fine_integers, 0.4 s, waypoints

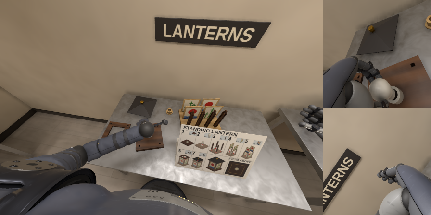R 410 -392 487, 66 75 -2, 75 -65 -8, 96, tips 15 -12 123, 21 106 124, 4 106 125, -13 107 122, -28 104 102. L 440 180 117, 0 0 -100, -82 -57 0, 37, tips 15 -20 124, 24 -72 126, 6 -71 125, -10 -43 56, -22 -42 51. Base. Head 12 50. Camera 125 16 765, 62 13 -77, 21 -98 0
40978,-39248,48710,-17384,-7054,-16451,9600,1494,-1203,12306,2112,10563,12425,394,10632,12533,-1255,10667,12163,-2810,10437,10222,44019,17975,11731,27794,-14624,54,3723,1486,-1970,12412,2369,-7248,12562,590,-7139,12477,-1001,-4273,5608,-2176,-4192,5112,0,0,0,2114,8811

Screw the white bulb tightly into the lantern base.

40947,-39240,48731,-17384,-7059,-16455,9600,1492,-1200,12307,2113,10562,12425,393,10631,12533,-1256,10666,12164,-2810,10436,10223,44185,17683,11415,27764,-14657,27,2244,1587,-3358,12181,2293,-6518,12426,607,-6623,12353,-1009,-4237,5618,-2107,-4107,5171,-2,0,3,2086,8813
